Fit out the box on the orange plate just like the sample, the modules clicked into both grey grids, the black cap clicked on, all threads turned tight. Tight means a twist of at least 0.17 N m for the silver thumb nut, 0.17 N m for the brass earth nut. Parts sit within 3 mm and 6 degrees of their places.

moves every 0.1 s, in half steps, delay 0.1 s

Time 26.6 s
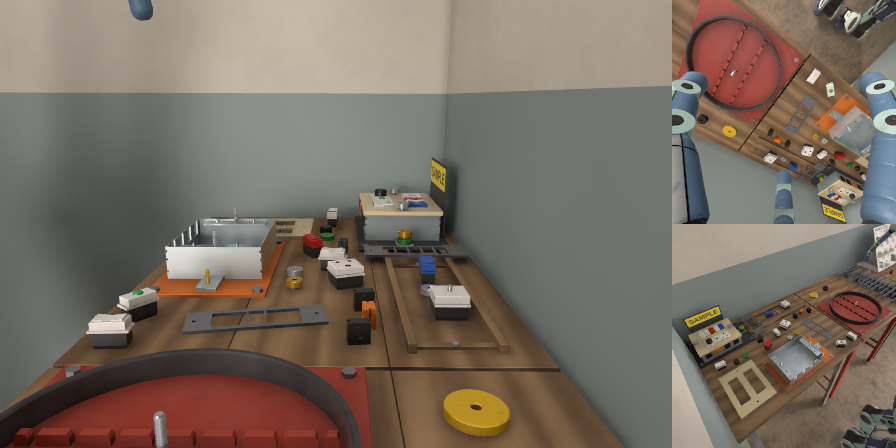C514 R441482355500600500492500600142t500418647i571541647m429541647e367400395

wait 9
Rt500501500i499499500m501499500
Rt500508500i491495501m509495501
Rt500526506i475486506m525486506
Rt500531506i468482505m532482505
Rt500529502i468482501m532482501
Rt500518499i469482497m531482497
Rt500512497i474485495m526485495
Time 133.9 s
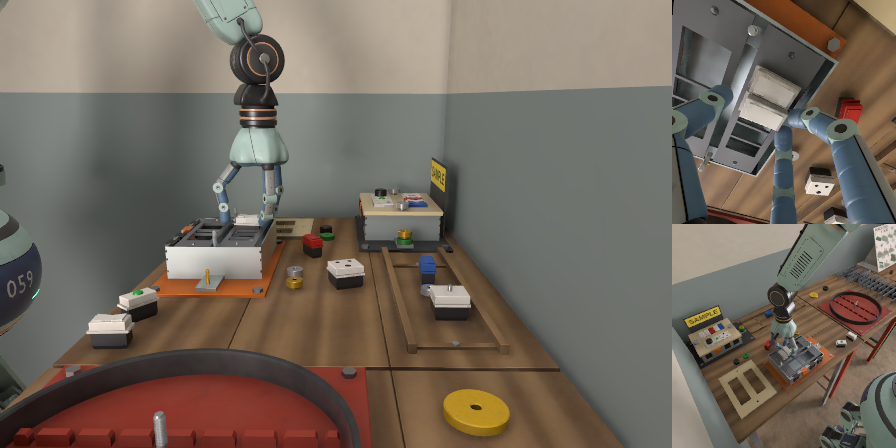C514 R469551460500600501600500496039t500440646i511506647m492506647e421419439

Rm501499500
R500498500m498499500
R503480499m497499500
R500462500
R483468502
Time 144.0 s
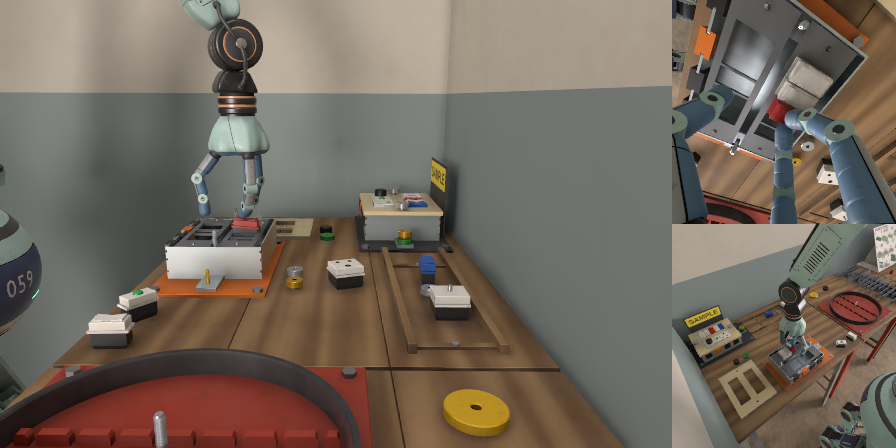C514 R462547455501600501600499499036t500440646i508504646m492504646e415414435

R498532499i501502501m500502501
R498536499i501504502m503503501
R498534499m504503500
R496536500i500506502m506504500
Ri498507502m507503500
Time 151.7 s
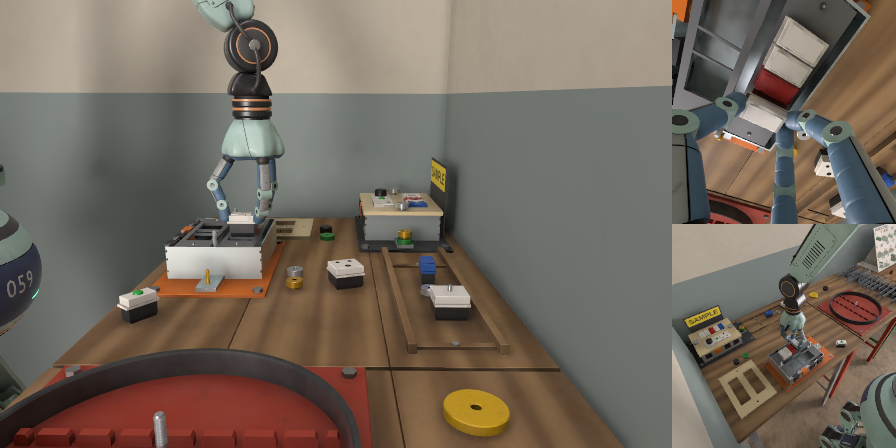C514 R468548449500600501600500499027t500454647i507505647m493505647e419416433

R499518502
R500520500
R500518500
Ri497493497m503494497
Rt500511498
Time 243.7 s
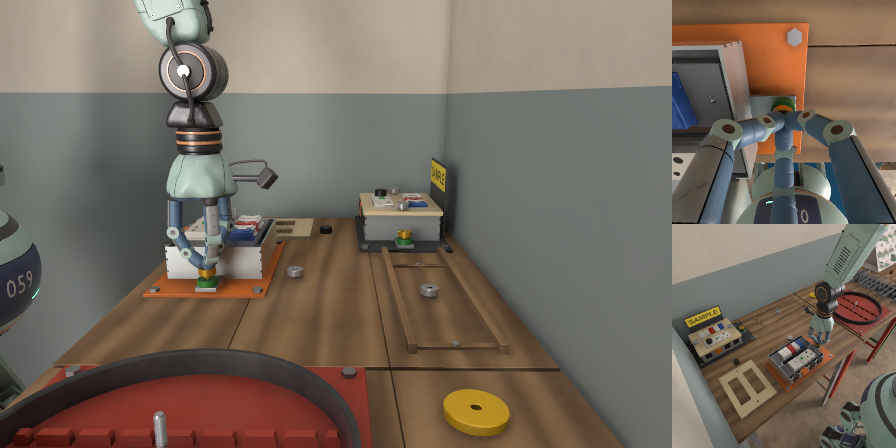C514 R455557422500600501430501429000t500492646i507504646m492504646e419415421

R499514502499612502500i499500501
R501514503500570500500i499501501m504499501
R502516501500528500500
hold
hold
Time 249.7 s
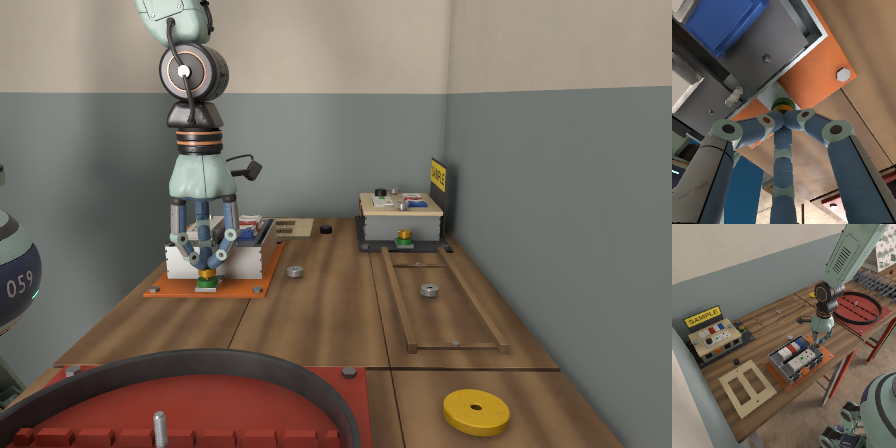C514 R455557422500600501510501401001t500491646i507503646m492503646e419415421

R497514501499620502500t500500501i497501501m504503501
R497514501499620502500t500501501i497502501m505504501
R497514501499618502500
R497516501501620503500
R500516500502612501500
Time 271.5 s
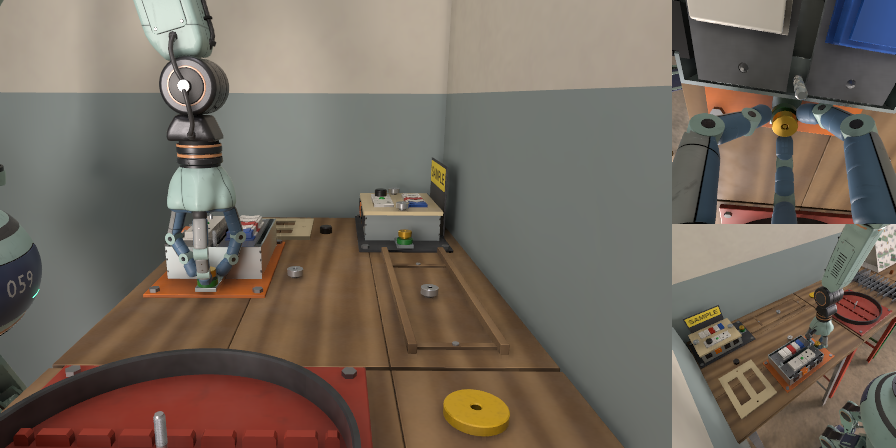C514 R454561422500600501594501465029t500478646i520511646m481512646e423418421

Rt500499500m499500500
hold
hold
Rt500504500i496498500m504498500
hold
Rt500504500i496498500m504497500
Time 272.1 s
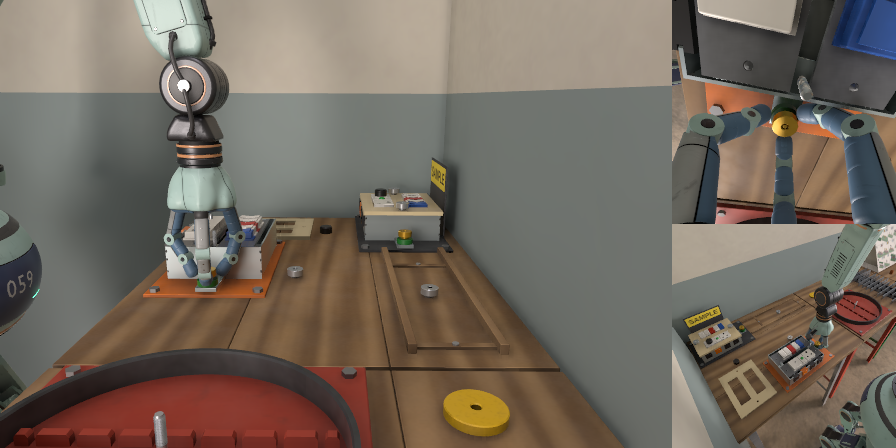C514 R454561422500600501594501467025t500480646i518511647m482510647e423418421

Rt500504500i498499500m504497500
Rt500504498i493496497m506496497
Rt500512494i483490490m516491490
Rt500520489i474485482m525486482
Rt500520489i473485482m525486483
hold
Rm524488484
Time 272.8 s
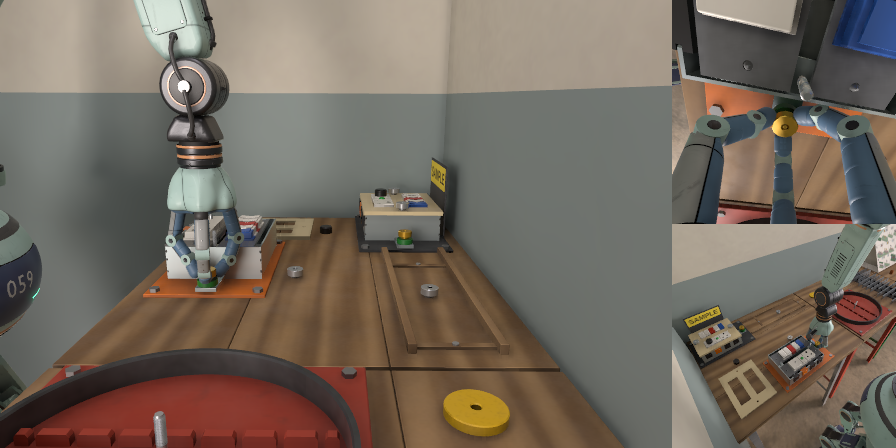C514 R454562422500600501594501467018t500483645i516510646m486507645e423418421

Ri475483482
R499498502500504500500
R499498502500510500500
R500498500500512500500t500520488i473483480m526488482
R500498500500510500500t500523486i470481477m529485479
R501498503500510500500t500522487i470482478m527486480
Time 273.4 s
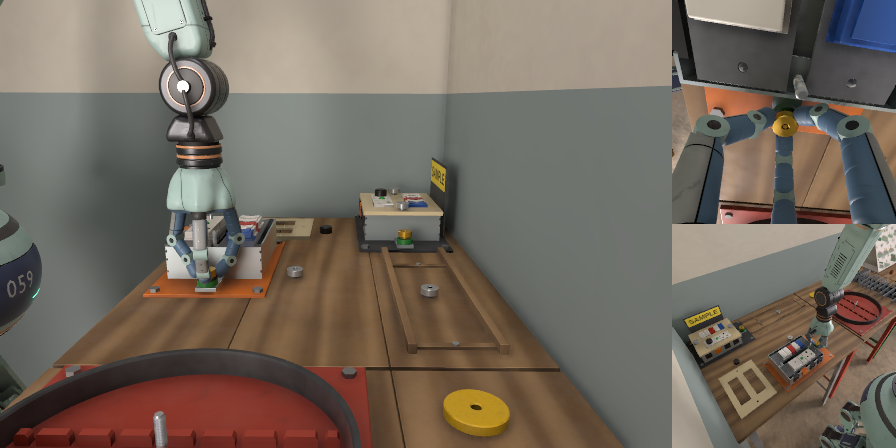C514 R454562422500600501592501460018t500483645i516509646m487508645e423418421

R502498501500510500500t500520489i473483481m525486483
R502498501500510500500t500523487i470481477m528484479
R502498501500510500500t500525484i466480473m531482475
R500498500500512500500t500527483i465480471m532481473
R500498500500512500500
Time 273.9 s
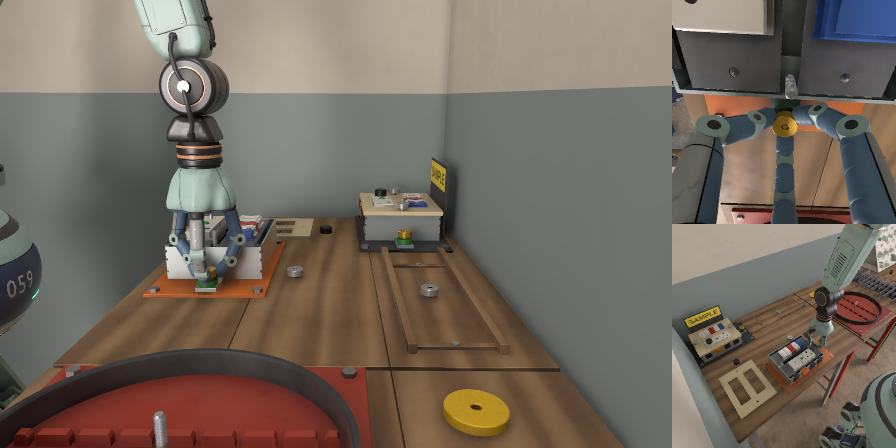C514 R454561422500600501587501451018t500483645i517508646m487509645e423418421

R500498500500510500500i465481472
R500498500500510500500
R502498501500510500500
R502498501500510500500i464483471m530479474
R502498501500510500500
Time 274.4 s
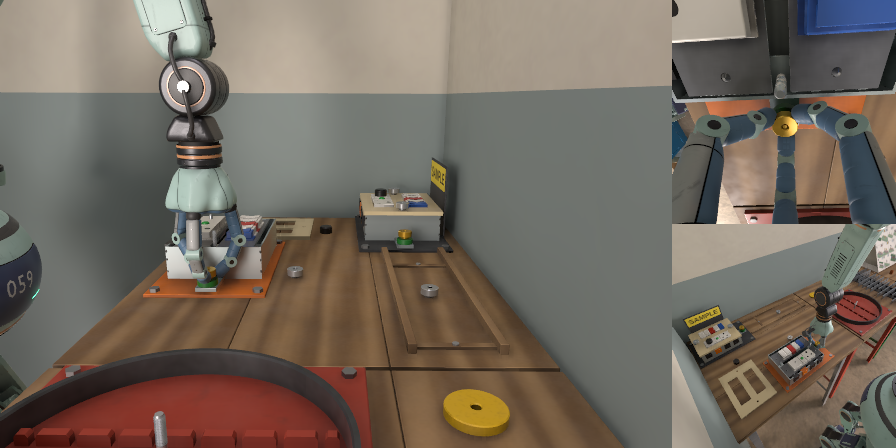C514 R454562422500600501582501443018t500484645i517507645m488510645e423418421

R500498500500510500500
R500498500500510500500i463485472m529478474
R502498501500512500500
R502498501500512500500
R500498500500510500500
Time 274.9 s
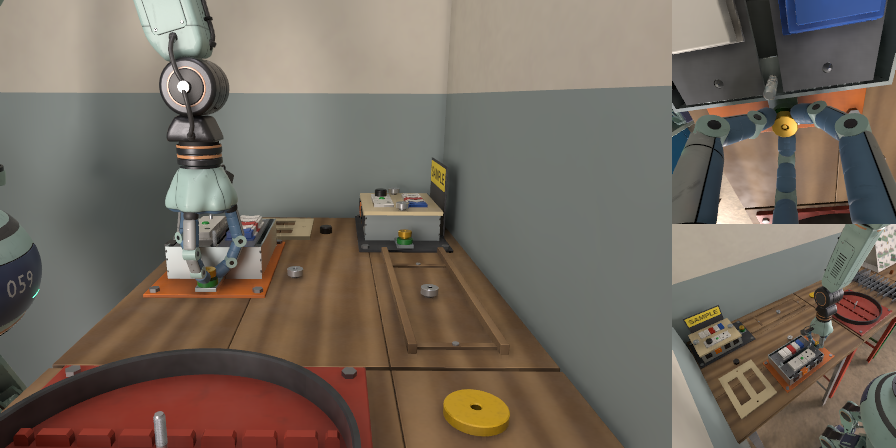C514 R454562422500600501576501435018t500484645i517506645m488511645e423418421

R500498500500510500500i462487472m528476474
R500498500500512500500
R502498501500512500500
R502498501500512500500t501526483i461488472m527474474
R500498500500512500500
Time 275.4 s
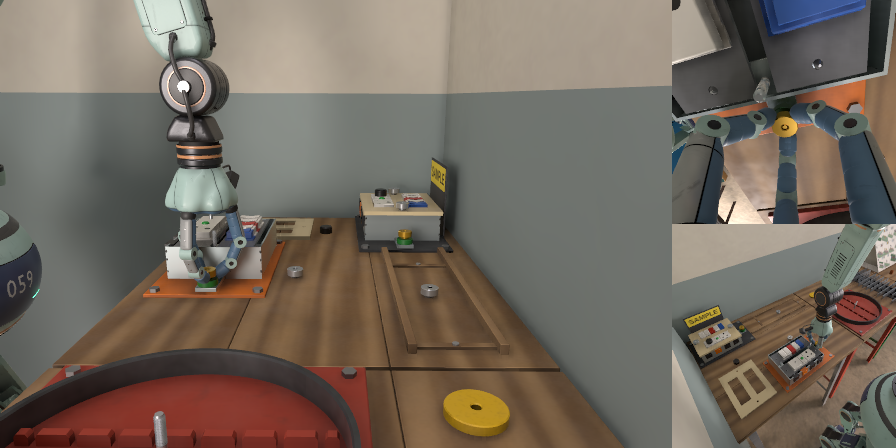C514 R454562422500600501570501428018t500484645i517505645m489511645e423418422

R500498500500510500500
R500498500500506500500t501527483i461490472m526473474
hold
Rt501526483i460491472m525471474
hold
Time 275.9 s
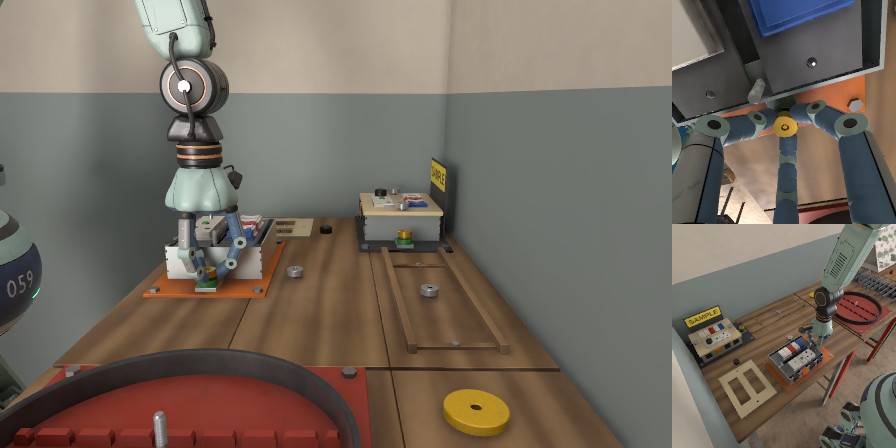C514 R454561422500600501567501425018t500484645i517505645m489511645e423418422

hold
Rt501527483i460492471m525470473
Rt501526483
Rt501526483i459492471m524470473
Rt501527483i459493471
Rt501527483m524469473
Rt501527483
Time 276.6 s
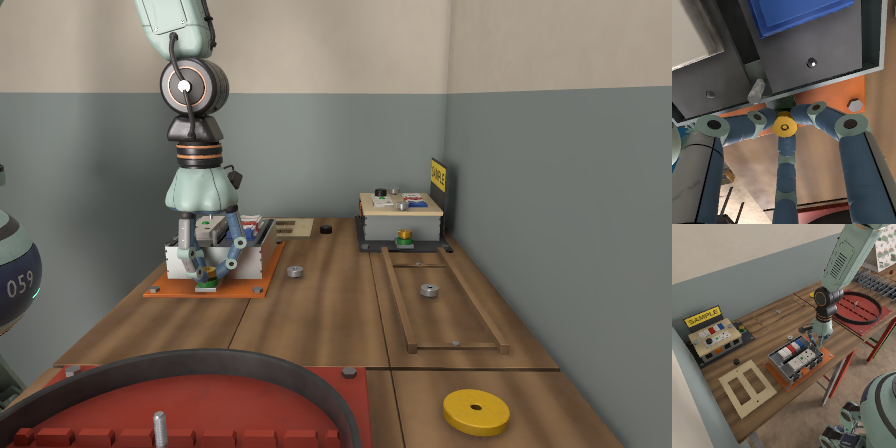C514 R454561422500600501567501426017t500484645i515509645m487509645e423418422

Rt501527483i461489471m526472473
Rt501527482i470481475m529476473
Rt500525484i499483496m527500484
Rt500524485i500486498m526499484
R507498495501492498500t500517490i505491502m519502491
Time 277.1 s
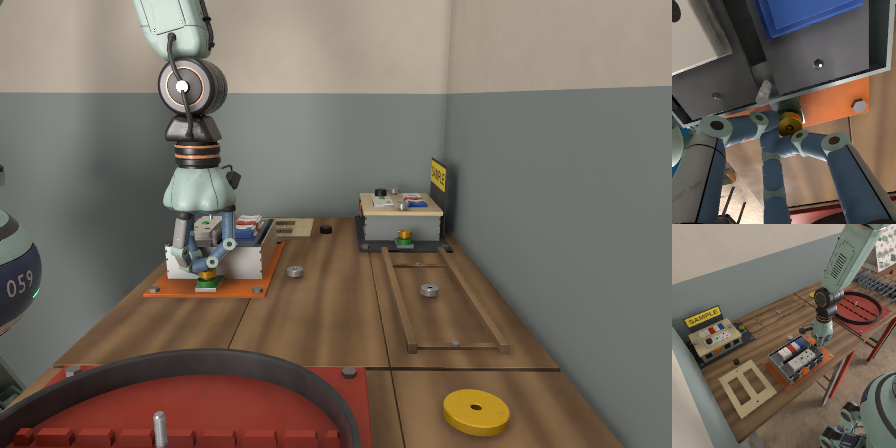C514 R453561422499600501566501425010t500487645i488505632m491490638e423418422

R509498496499484497500t500504496i517500509m504510501
R509498496499476497500t500492501i528508513m490518507
R508498498500472500500t500491501i528509513m488519508
R507498499500474500500t500492501i530510513m489518507
R504496500500480500500t500496501i529512513m493512504
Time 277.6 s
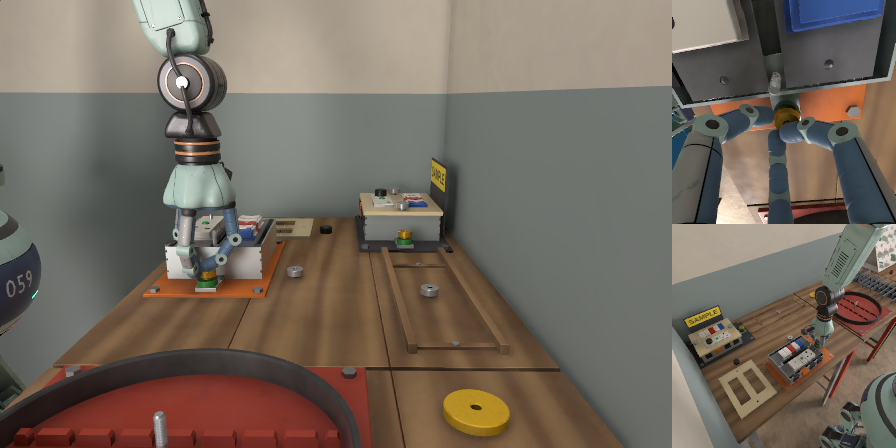C514 R454560422500600501580501440016t500478646i503506637m481507646e422417422

R502482501500488500500t500499500i531511512m498506501
R502474501t500500501i530510511m501502501
R502482501i518506505m502500500
R500492500i495498499
Ri487496497
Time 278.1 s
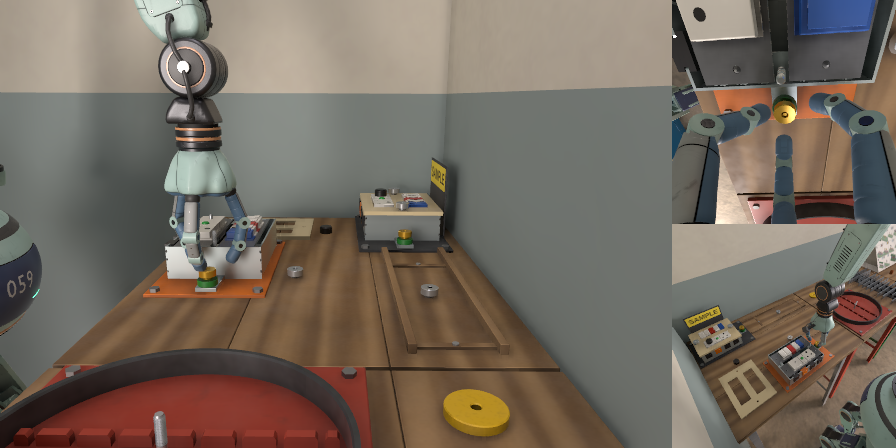C514 R454556422500600501583501444039t500477647i532516650m480512647e418414422

Ri488496497
R500498500500498500500t500499500i494498498m499500500
R500492500500486500500
R500486500500474500500
R500492500501468498500
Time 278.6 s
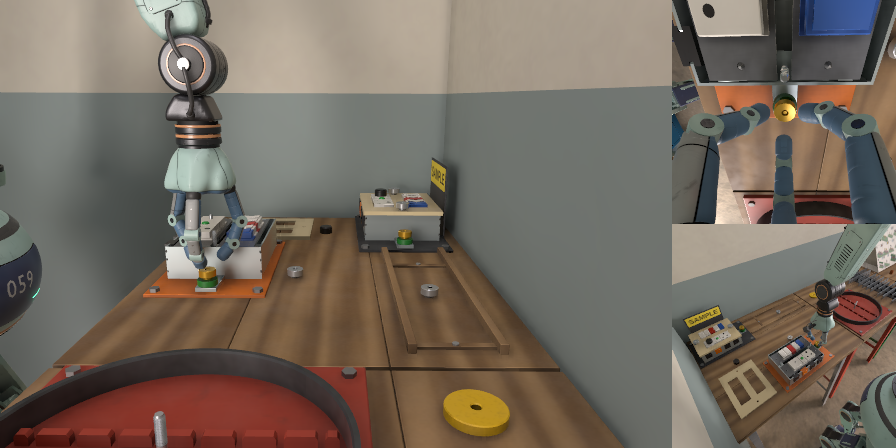C514 R454554422500600501588501453032t500476647i521512647m479512647e416413422

R500506500501468498500
R500522500500480500500
R502532501
R502530501
R500524500500500500500
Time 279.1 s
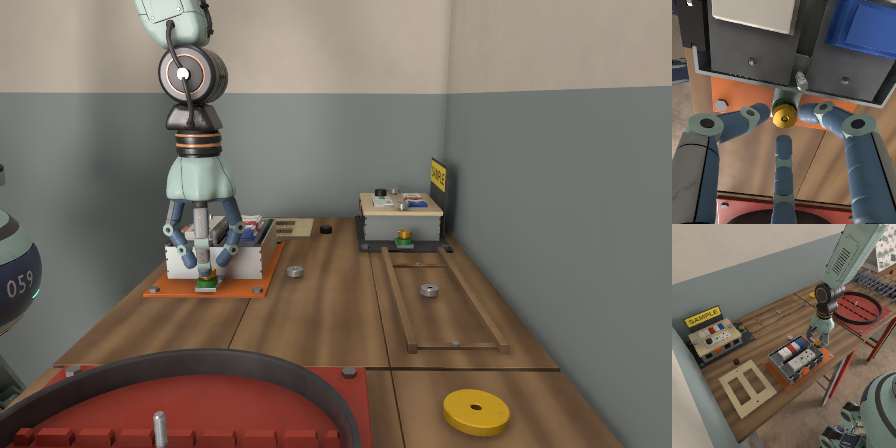C514 R455559422500600501594500467032t500476647i521512647m479512647e421417422

R498514499
hold
hold
hold
Rt500506500i496497500m505497500
hold
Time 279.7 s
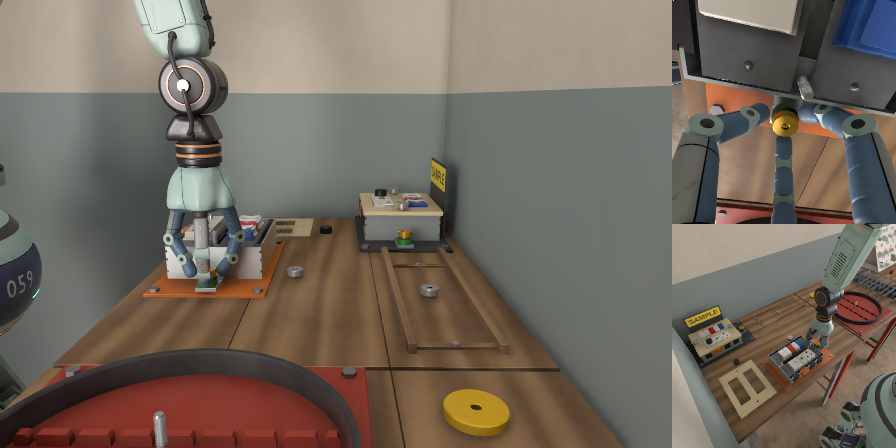C514 R454561422500600501594500467030t500477647i520512647m480511647e422418421

Rt500506500i496497500m505497500
Rt500502499i499500499m502499499
Rt500508496i489494495m511494494
Rt500516491i479488487m520489487
Rt500521488i473484482m526485482
hold
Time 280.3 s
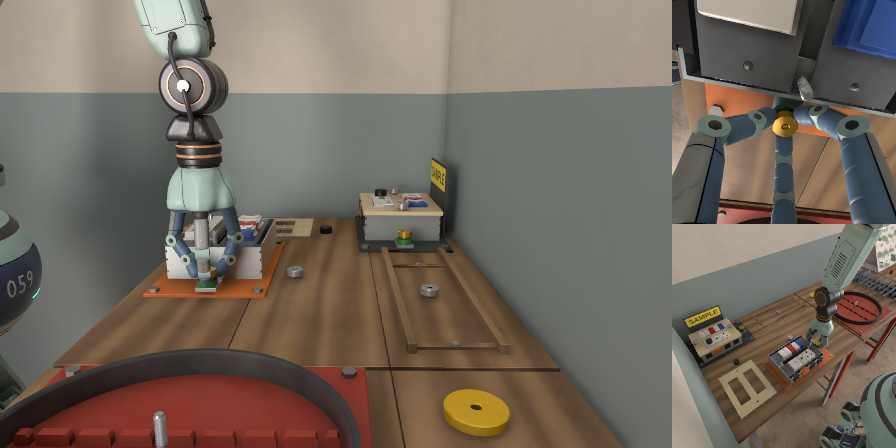C514 R454561422500600501594500467018t500484646i516509646m486508645e423418422

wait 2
R500498500500502500500
R500498500500506500500
R500498500500510500500
R500498500500510500500
R502498501500510500500t500523487i470485479m527483480
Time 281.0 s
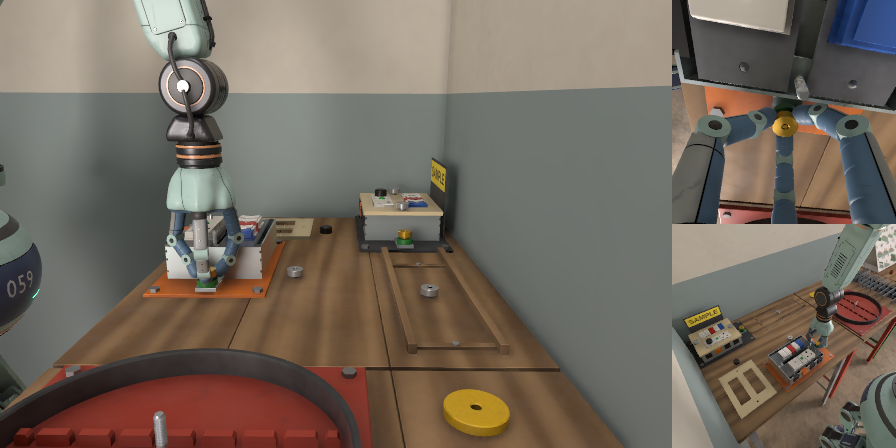C514 R454561422500600501592500461018t500484646i517508646m487509645e423418421

R502498501500512500500t500526484i467483475m530481476
R502498501500512500500t500528482i464482471m532479472
R502498501500510500500
R501498503500510500500i463483471
R501498503500512500500i463484471
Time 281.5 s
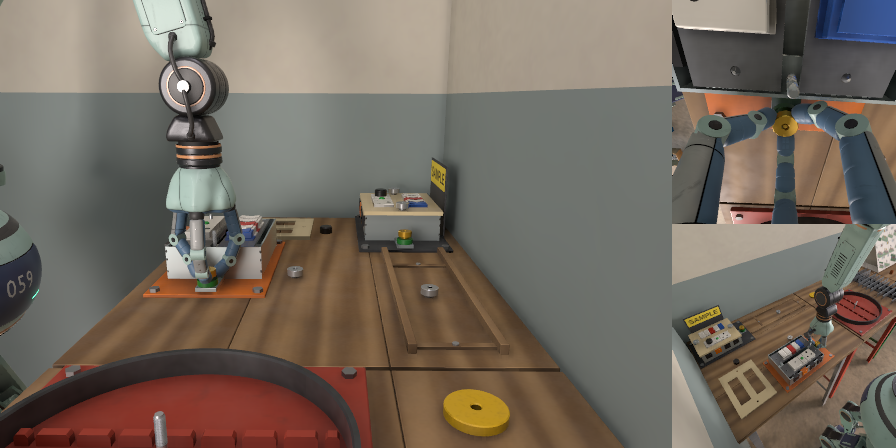C514 R454561422500600501588501453018t500484645i517507646m488510645e423418421

R502498501500512500500
R502498501500512500500m530476473
R502498501500512500500
R502498501500512500500i461486471m529475473
R502498501500512500500
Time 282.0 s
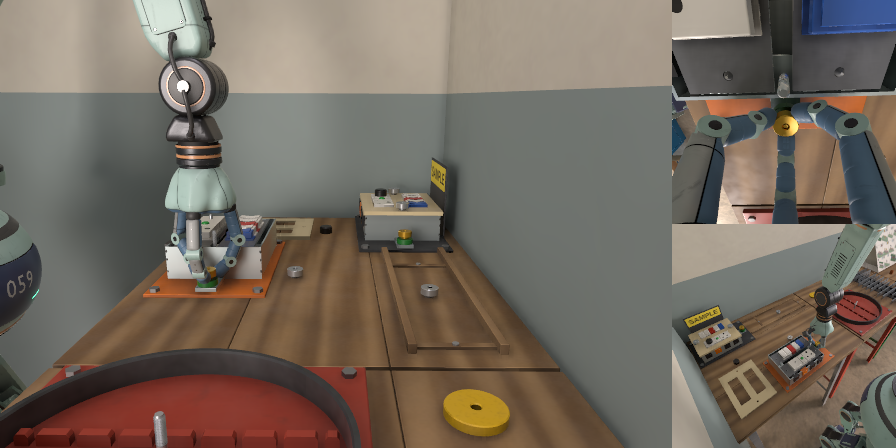C514 R454561422500600501583501444017t500484645i518506646m487506645e423418421

R503498502500512500500i461487471m531481474
R503498502500512500500
R503498502500512500500
R503498502500512500500
R503498502501512498500t501527483i459488470m531482474
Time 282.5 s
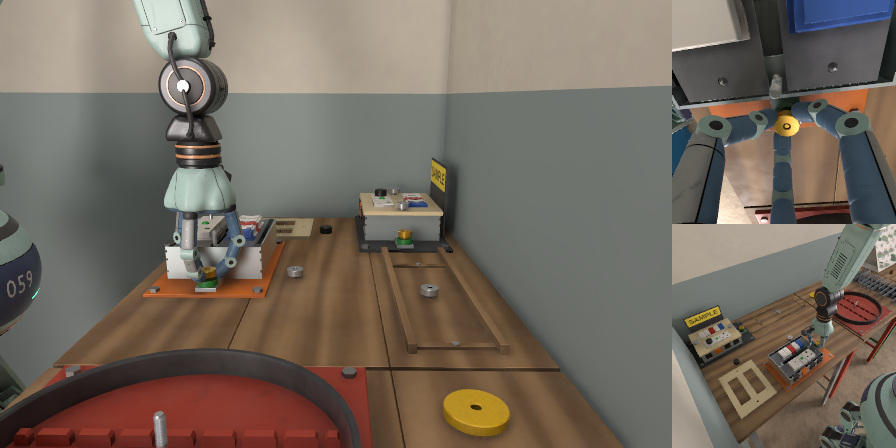C514 R454561422499600501577501437017t500485645i519506646m487506645e423418422

R504498500501512498500
R504498500500514500500
R504498500500514500500
R504498500500512500500t501526483i458490470
R504500500500512500500
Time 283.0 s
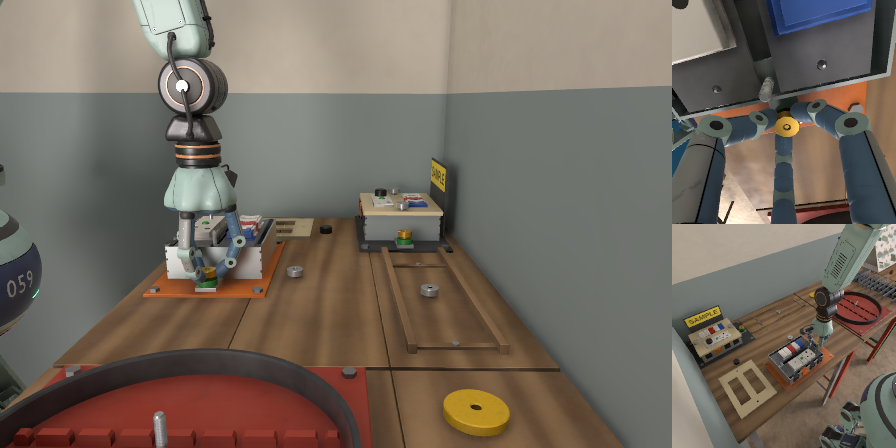C514 R454561422500600501570501429017t500485645i518505646m486508645e423418422

R503500499500512500500
R504500497500510500500
Rt501525484i458492470m532478473
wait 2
Rt501525484i457493469m531477472
Rt501525484
Rt501525484i457494469
Rt501525485
Rt501525485i456494469
Rt502524485i456495469
Rt502524484m531476472
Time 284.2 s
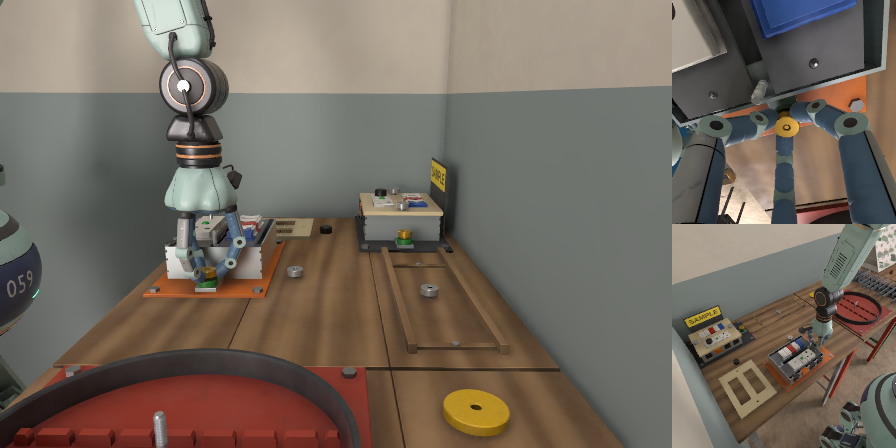C514 R454561422499600501566501425017t500485645i518505646m486508645e423418422

Rt502524485i456495468
Rt502526484i461486469
Rt500526484i496479493m530491477
R513498501t500522487i503483500m524499485
R513498498499496497500t500520488i501488500m520497487
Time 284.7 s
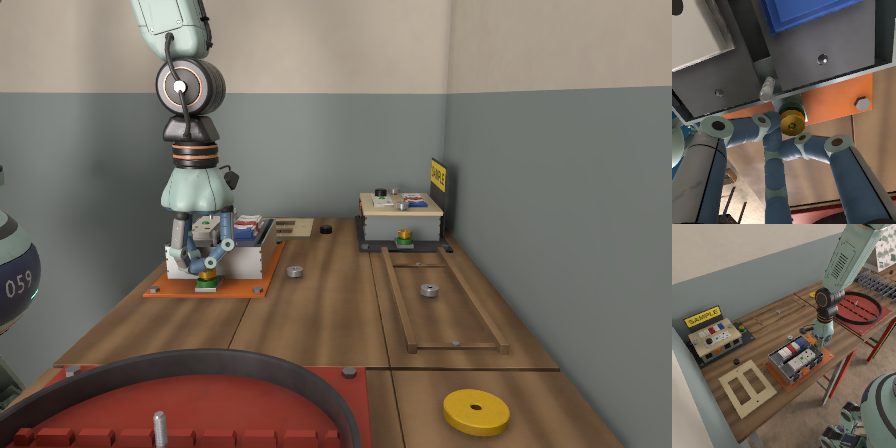C514 R453562422499600501566502425009t500489644i488508632m493492639e423418422

R513498498499488497500t500508495i508497505m509502496
R513498498501480498500t500494500i522506511m493511504
R513498498501472498500t500491501i528509513m486516507
R513496501499472497500i529510513
R514492503499476497500i534512514
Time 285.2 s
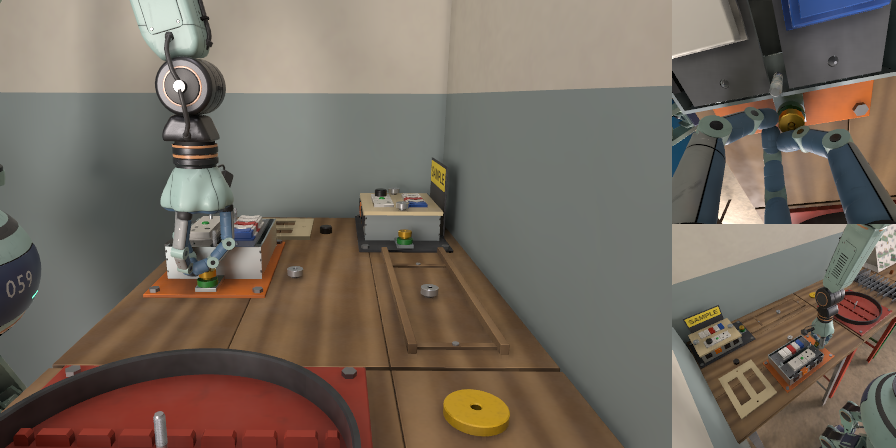C514 R453561421499600501577501436015t500481645i491505634m483498643e422417421

R507486504500484500500i535514514m499509502
R503476502t500499501i534512512m501506501
R500476500t500499501i530508509
R500486500500498500500i503497500
R500496500i489494497
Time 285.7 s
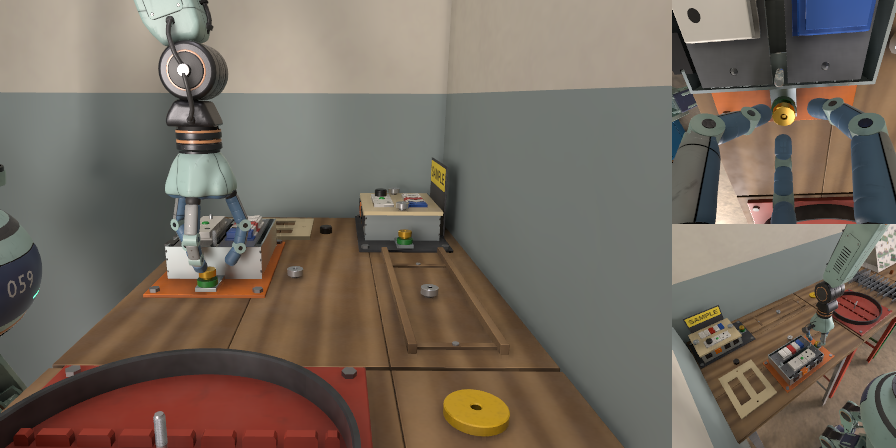C514 R454556422500600501583500444040t500478647i535518650m480511646e418414422

Ri486494497
Ri491497498
R500496500500492500500t500499500i496499499m499501500
R500488500500480500500
R500488500500470500500
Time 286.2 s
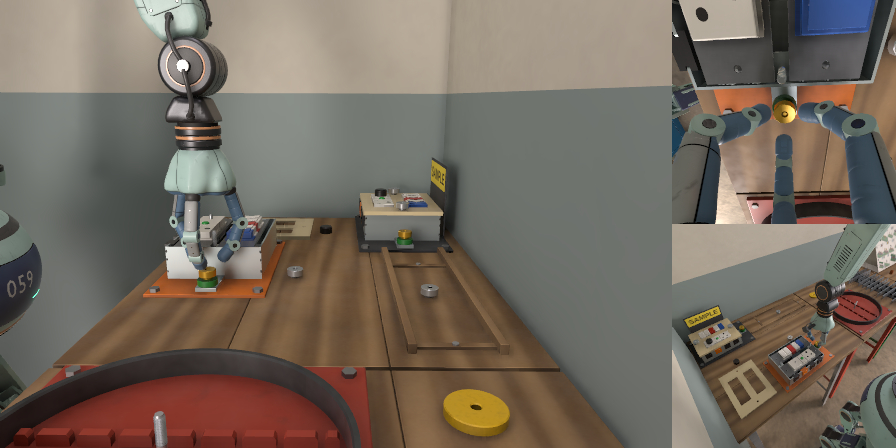C514 R454555422500600501585500448031t500477647i521512647m480512647e417414422

R500498500500466500500
R500514500500474500500
R500528500500488500500
R500532500
R500528500
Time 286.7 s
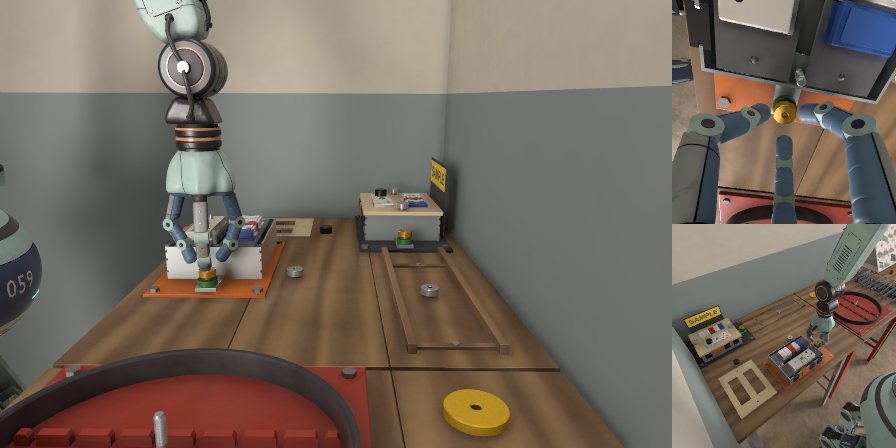C514 R454558422500600501594500467031t500477647i520512647m479512647e420416422

R500520500
hold
hold
hold
Rt500506500i496497500m504497500
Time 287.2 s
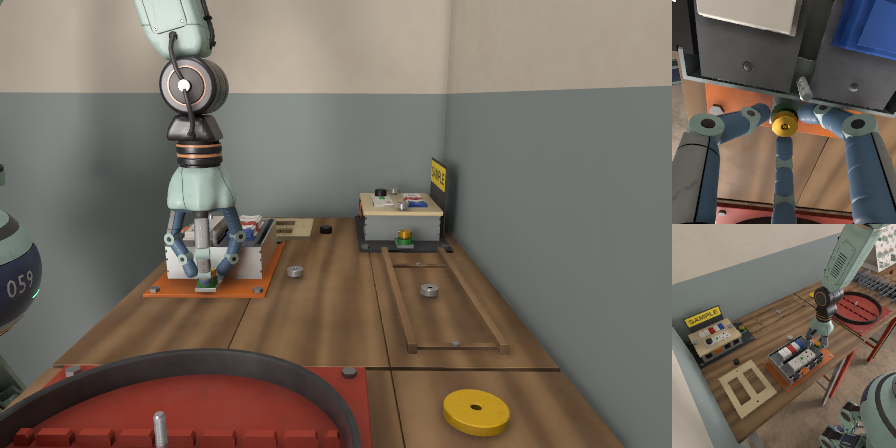C514 R454561422500600501594500467031t500477647i520512647m479512647e422418422

hold
Rt500506500i496497500m504497500
Rt500504500i496498500m505498500
Rt500509496i489494495m510494495
Rt500516491i481489488m518490489
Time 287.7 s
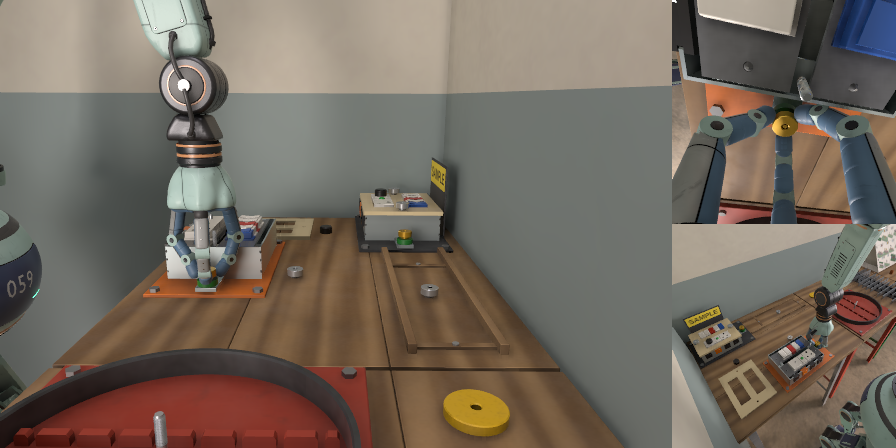C514 R454561422500600501594500467021t500483647i517510647m484509647e422418422

Rt500519489i477487485m521488486
Rt500516491i480488487m518489488
Rt500518490i478487485m520488486
Rt500519489i476486484m522487485
R500498500500502500500t500520489i475486483m523486484
R500498500500506500500t500521488i474486482
R500498500500510500500m524486483
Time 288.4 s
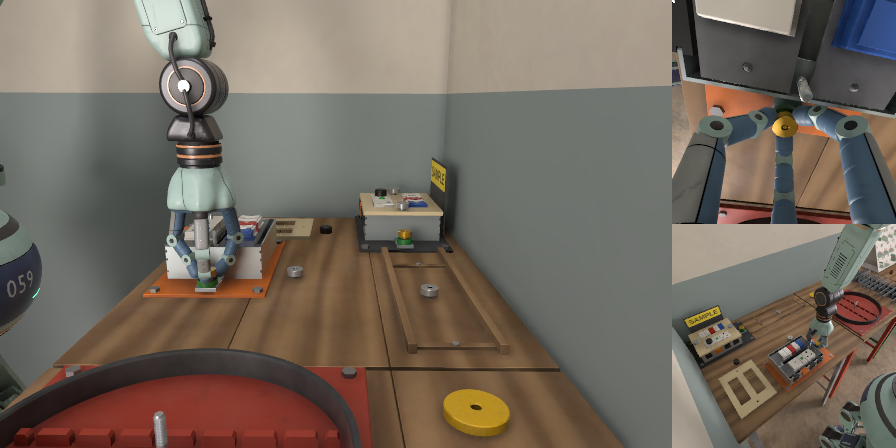C514 R454561422500600501594500465018t500484646i516509646m486509645e423418422

R500498500500510500500t500522487i472485480m525484482
R500498500500510500500t500525484i469483476m528482478
R500498500500512500500t500527482i466482472m530480474
R500498500500512500500t500529481i464482470m532479472
R502498501500510500500m531479473
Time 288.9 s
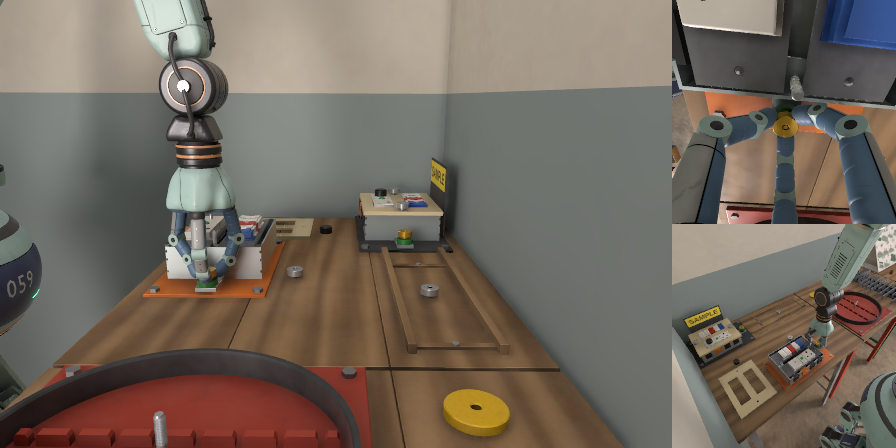C514 R454561422500600501590500456018t500485646i517507646m487510645e423418422

R502498501500510500500t500528482
R502498501500512500500
R502498501500512500500m530477473
R502498501500512500500
R502498501500512500500i462485470m529476473
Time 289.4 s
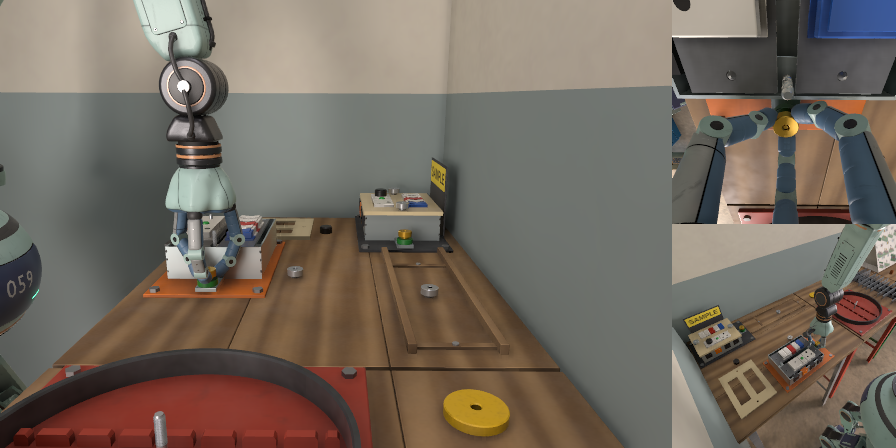C514 R454561422500600501585501447018t500484646i517506646m488511645e423418422

R502498501500512500500
R502498501500512500500
R502498501500512500500i461486471m528475474
R502498501500512500500
R504498500500512500500t501528482i460487470m530480474
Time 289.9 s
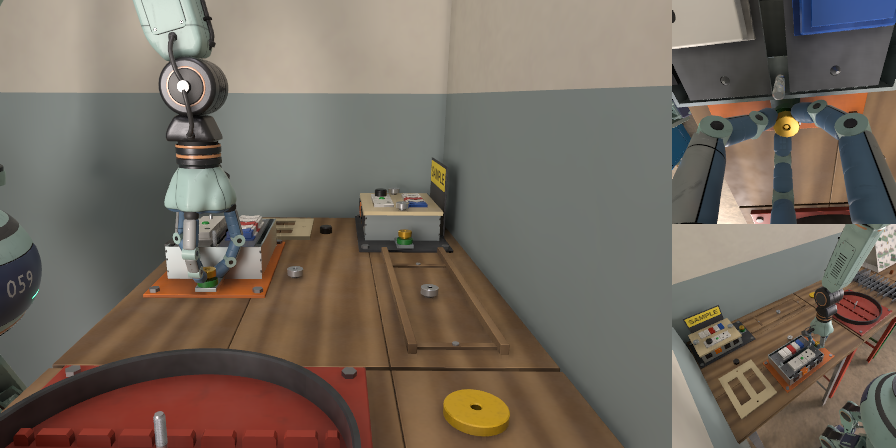C514 R454561422500600501580501439017t500485646i518506646m486506645e423418422

R503498499500512500500
R503498499500512500500
R503498499500512500500
R503498499500512500500t501527482i459489469m531481474
R503498499501512498500
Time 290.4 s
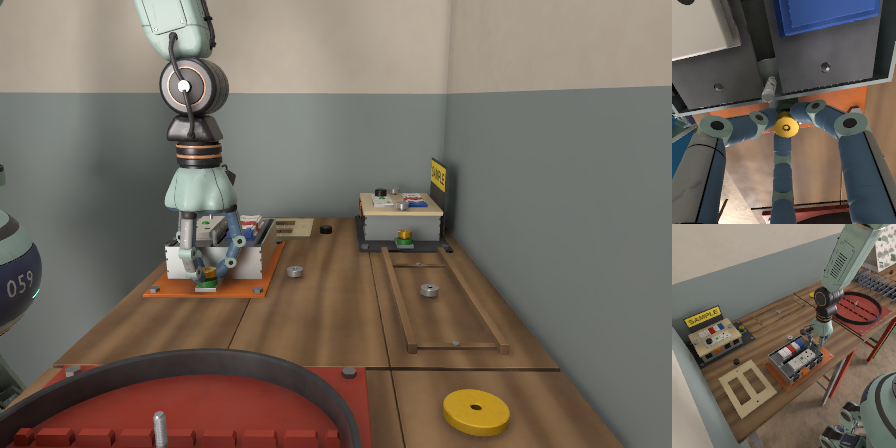C514 R454561422499600501573501432017t500485645i518505646m486507645e423418422

R503498499501512498500
R504498497500512500500
R504498497500512500500t501526483i458491470
R504498497498510499500
Rt501526483i458493469m531478473
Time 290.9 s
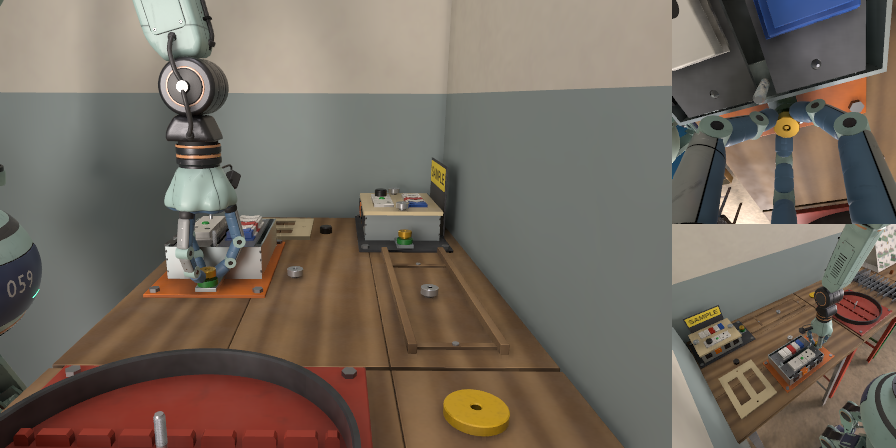C514 R454561422500600501567501426017t500485645i518504646m486509645e423418422

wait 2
Rt501526484i457494469m530477474
Rt501526484
Rt501526484i456494468m530477473
Rt501525484m531476472
Rt502525484i456495468
Rt502525484m530477473
Rt502525484
Rt502525484m530476473
Rt502525485i456496468
Rt502525485
Rt502525485m530476473
R501500498500498500500t501514493i478491487m517487489
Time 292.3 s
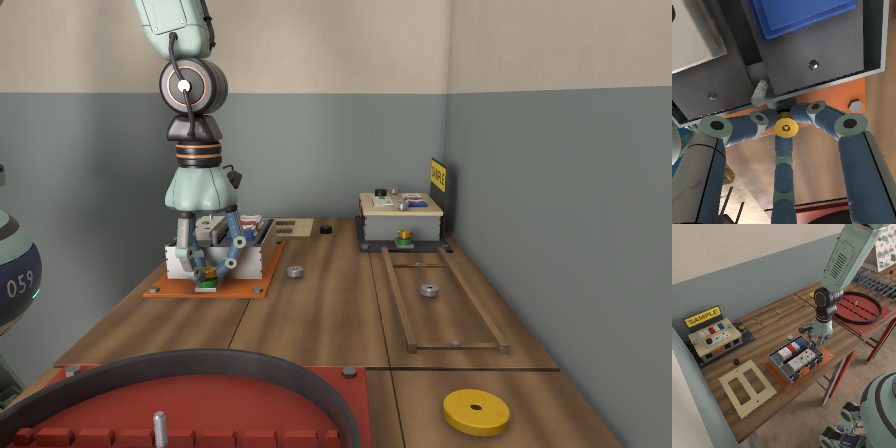C514 R454561422500600500567500425017t500484646i504517642m485506645e423418422

R509498500501490498500t500499500i526492512m497505502
R513498498501480498500t500493501i534498517m490516507
R508500498501472498500t500493501i526505513m491516506
R506502501500472500500i521508511
R505498503500478500500t500500499i520508511m498505501
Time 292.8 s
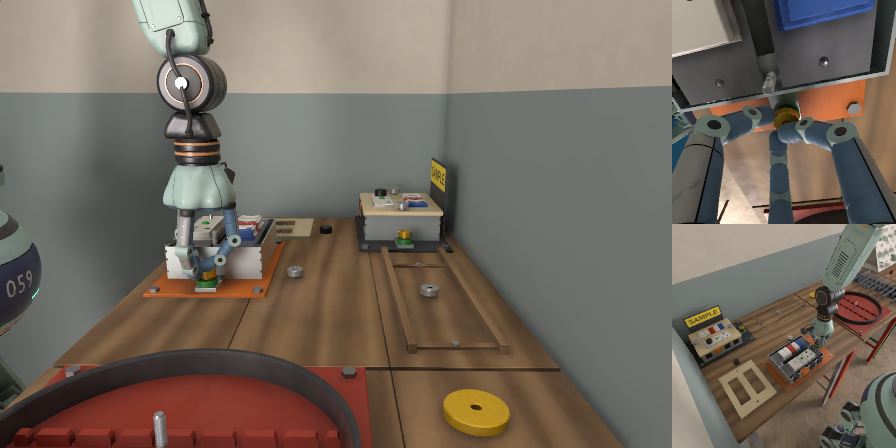C514 R454560421500600501578501437012t500480646i499504636m482507645e422417421

R503486504500484500500i523509511
R500466500t500499500i524508511
R500450500t500499500i522506507
R500442500t500498501i505500501m500501501
R500442500i496499499m499501501
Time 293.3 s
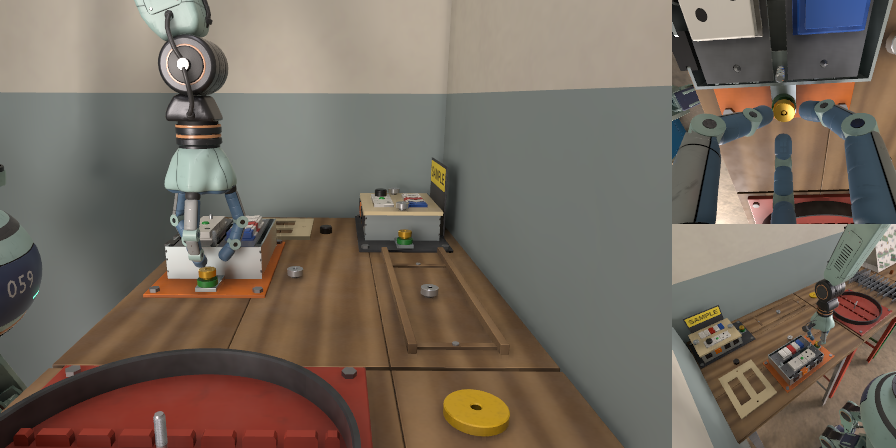C514 R454552422500600501583501444032t500479646i527512649m481510646e413411421

R500444500t500498501i492499498
R500456500
R500480500
R500496500
hold
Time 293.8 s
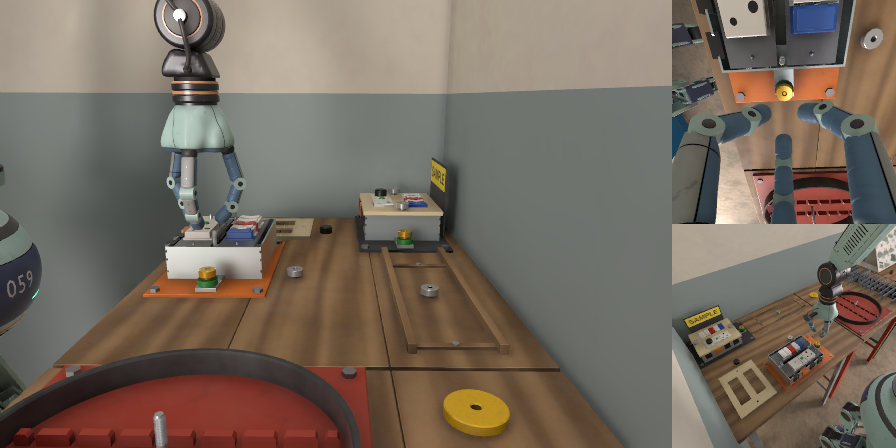C514 R454541422500600501583501444029t500478647i520511647m481511646e405407421

hold
Rt500497501i502501501m497502501
Rt500483505i514508505m485509505
Rt500463505i533519505m467520505
Rt500453500i543525500m456525500
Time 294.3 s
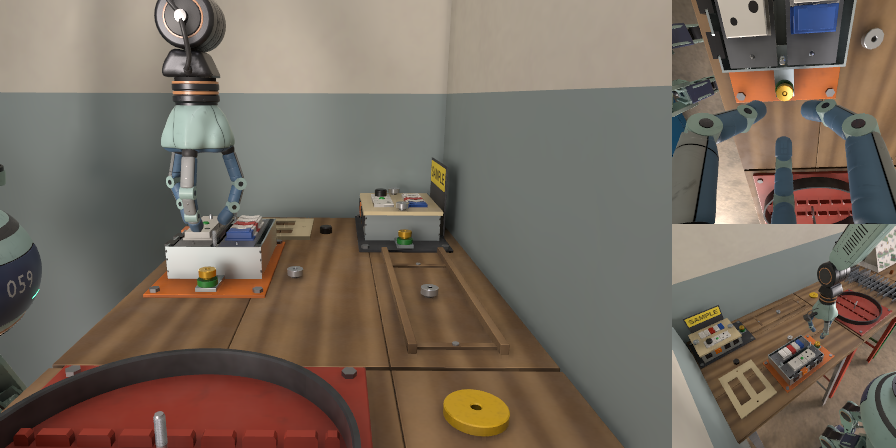C514 R454541422500600501583501444063t500459652i534519652m466520652e405407421

Rt500459495i537522495m463521495
Ri522513494m478513494
hold
hold
hold
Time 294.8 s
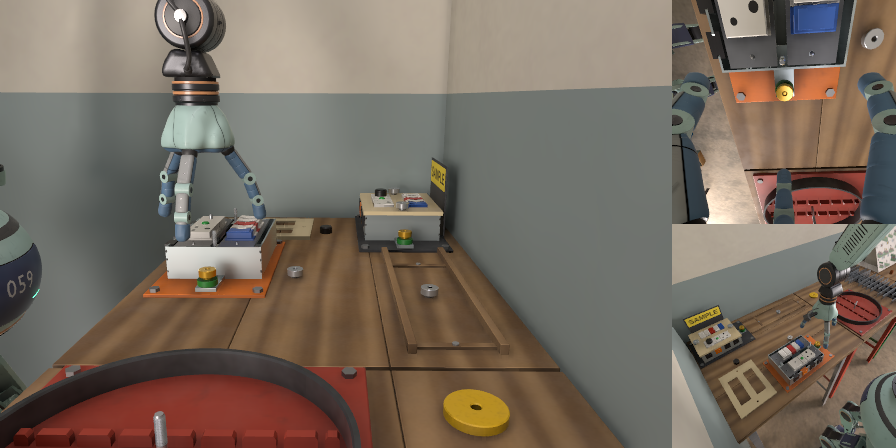C514 R454541422500600501583501444142t500419647i570541647m430541647e405407421

hold
Rt500511501i492495501m508495501
Rt500529505i477487505m523486505
Rt500528505i473484505m527484505
Rt500525502i475486502m525485502
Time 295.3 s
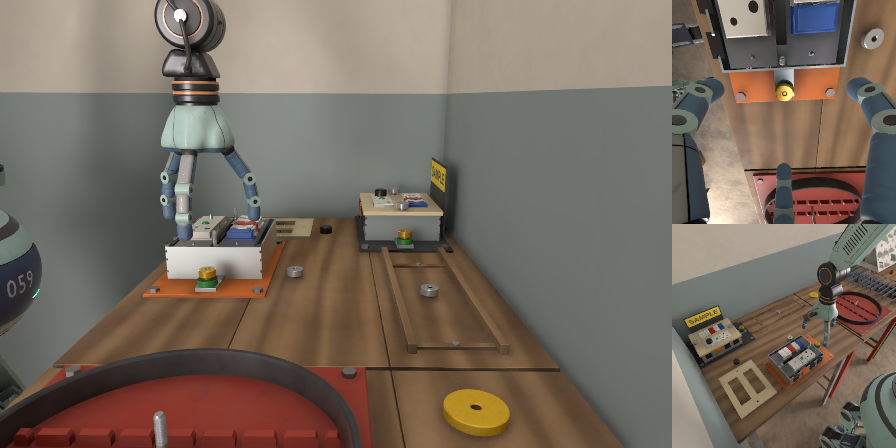C514 R454541422500600501583501444103t500443651i552530651m448530651e405407421

Rt500516498i482490498m518490498
Rt500512497i487493497m513493497
Rt500511496i491494496m509495496
Rt500508497
Ri497498498
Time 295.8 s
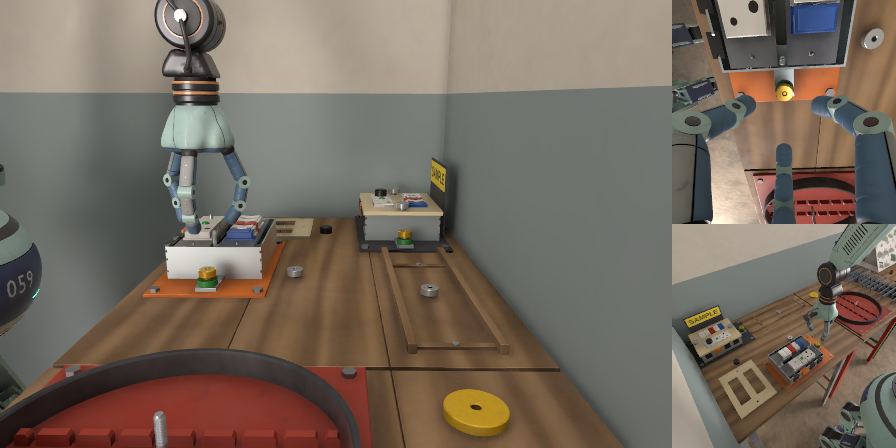C514 R454541422500600501583501444055t500465648i531517647m470518647e405407421

hold
hold
R502496529502494501500t500497493i498499486m502499486
R506492563501490503500t500501489
R507494589502486505500t500503487i498499489m502499489
R508500603503482506500t500505492i500500496
